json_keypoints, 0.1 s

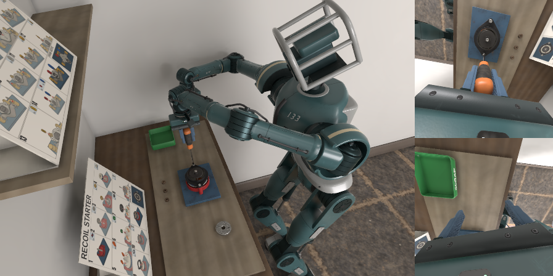R 403 -398 162, 1 -1 -100, -94 -33 0, 92. L 456 -148 232, -2 3 -100, 100 -3 -2, 29. Base. Camera 523 754 1030, -12 -74 -67, -97 24 -10
{"right": {"points": [401.8, -397.4, 281.6, 455.7, -379.6, 161.9, 349.7, -416.5, 161.3]}, "left": {"points": [458.3, -152.0, 352.0, 480.9, -149.3, 231.7, 432.0, -147.6, 232.5]}, "base": [0.0, 0.0, 0.000]}

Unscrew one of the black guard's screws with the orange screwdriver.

{"right": {"points": [402.2, -397.7, 281.3, 456.1, -379.8, 161.6, 350.0, -416.8, 161.1]}, "left": {"points": [458.4, -153.5, 349.0, 466.7, -150.3, 228.9, 446.2, -149.7, 229.3]}}
